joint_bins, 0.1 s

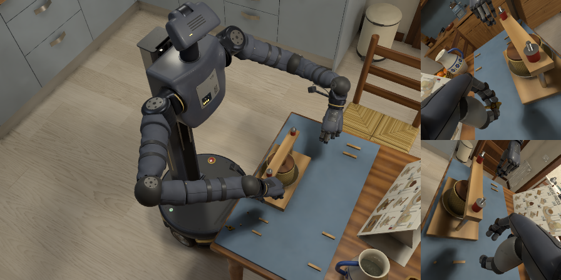R joints 101 57 -113 107 111 -42 -33, 499 -179 950, 1 0 -100, 34 94 0, 38, tips 15 20 125, 24 73 125, 6 73 125, -10 40 66, -22 39 59. L joints 46 37 -33 93 78 -85 -39, 548 178 939, 1 1 -100, -28 96 0, 9, tips 15 -33 124, 23 -57 125, 6 -57 125, -10 -43 56, -22 -41 51. Torso joints 694. Base. Camera 842 -858 2295, -40 46 -79, 81 57 -8

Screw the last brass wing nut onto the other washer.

119 132 131 124 134 123 107 89 128 131 128 128 128 128 128 128 128 128 128 128 128 128 128 131 132 128 140 134 126 137 0 128 128 128 128 128 128 128 128 128 128 128 128 128 128 128 130 128 128 128
